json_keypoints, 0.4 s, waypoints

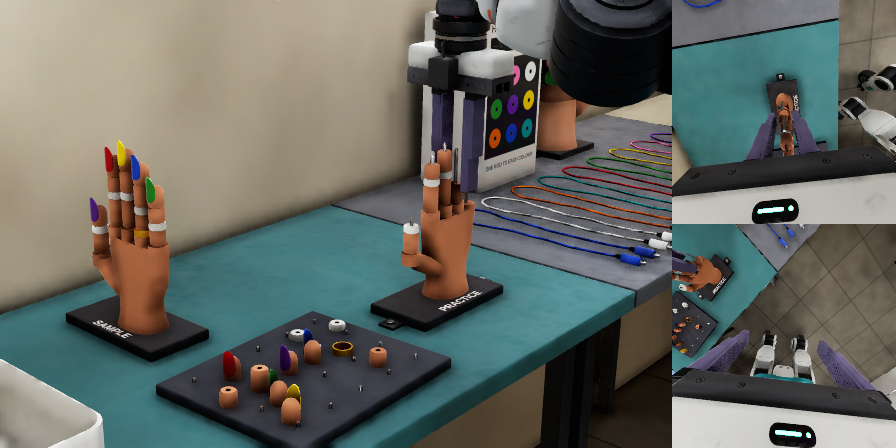R 370 45 348, 0 0 -100, -1 -100 0, 128. L 501 345 164, 0 0 -100, -61 -79 0, 30. Camera -824 390 553, 94 8 -32, 8 -100 0
{"right": {"points": [370.2, 44.6, 468.0, 371.0, 118.8, 348.1, 369.9, -29.2, 347.9]}, "left": {"points": [500.3, 345.2, 284.1, 485.4, 325.2, 164.1, 515.7, 364.5, 164.1]}}

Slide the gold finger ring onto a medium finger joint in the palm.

{"right": {"points": [370.4, 43.8, 468.1, 371.2, 118.0, 348.2, 370.1, -30.0, 348.0]}, "left": {"points": [494.8, 348.7, 356.4, 479.7, 329.4, 236.3, 510.5, 368.3, 236.5]}}
